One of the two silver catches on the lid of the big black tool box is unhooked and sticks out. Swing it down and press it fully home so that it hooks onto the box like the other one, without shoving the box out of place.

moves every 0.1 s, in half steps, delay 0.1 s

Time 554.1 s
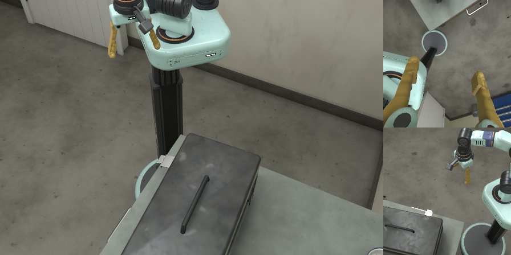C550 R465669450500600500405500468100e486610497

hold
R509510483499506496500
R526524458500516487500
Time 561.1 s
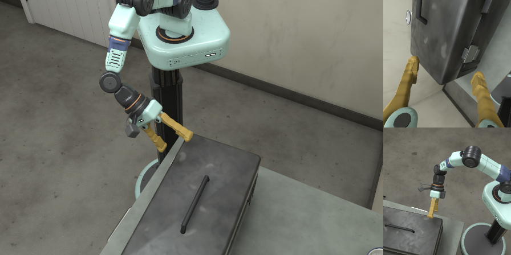C550 R492710411568567470438574526100e468634460

hold
hold
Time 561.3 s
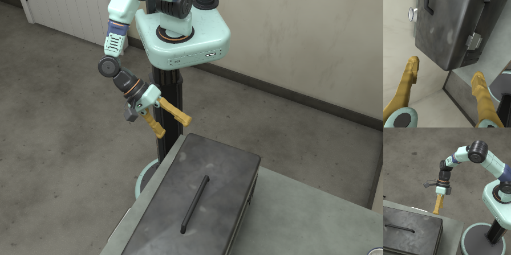C550 R492706417568567470438574525100e468629465

R502502499
hold
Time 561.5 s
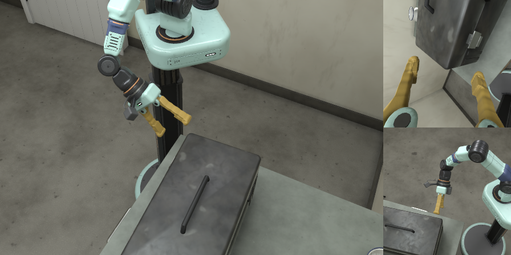C550 R492706417568567471438574526100e468629465

hold
hold
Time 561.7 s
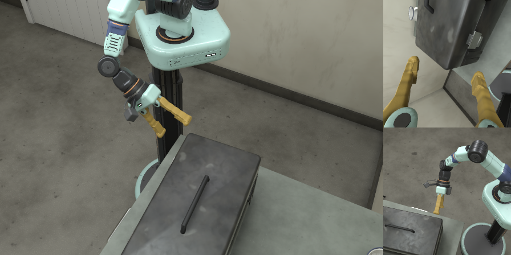C550 R492706417568567471438574526100e468629465

hold
hold
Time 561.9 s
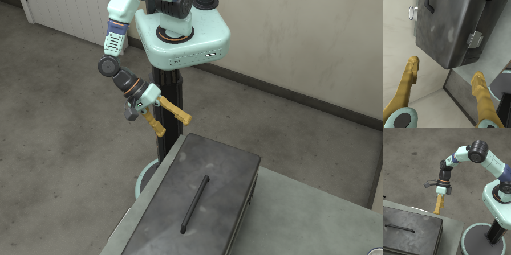C550 R492706417568567471438574525100e468629465

hold
hold
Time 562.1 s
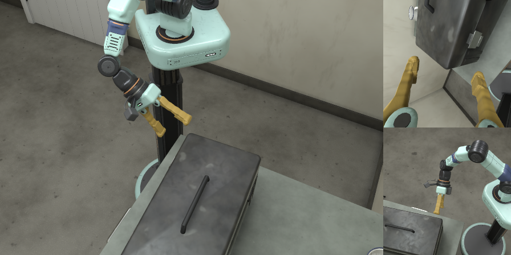C550 R492706417568567471438574525100e468629465

hold
hold
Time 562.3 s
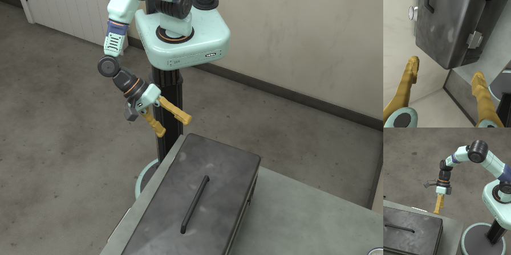C550 R492706417568567471438574525100e468629465

hold
hold
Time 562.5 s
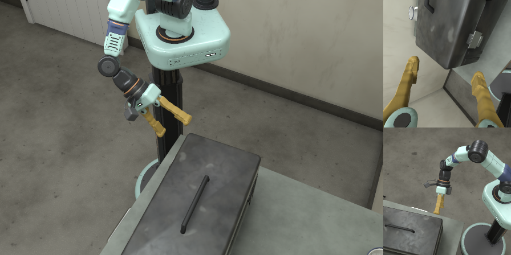C550 R492706417568567471438574525100e468629465

hold
hold
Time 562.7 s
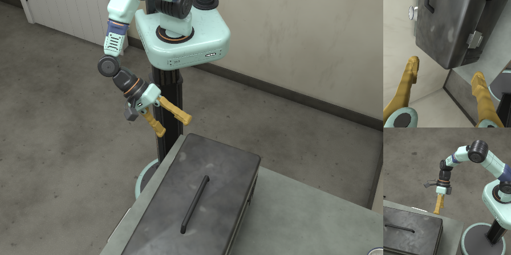C550 R492706417568567471438574525100e468629465

hold
hold
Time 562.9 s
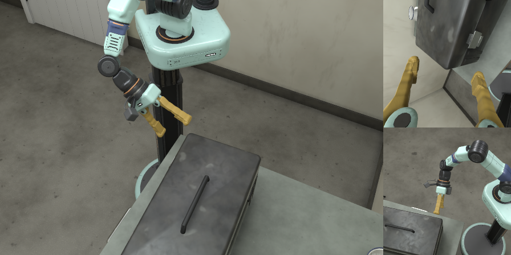C550 R492706417568567471438574525100e468629465

done
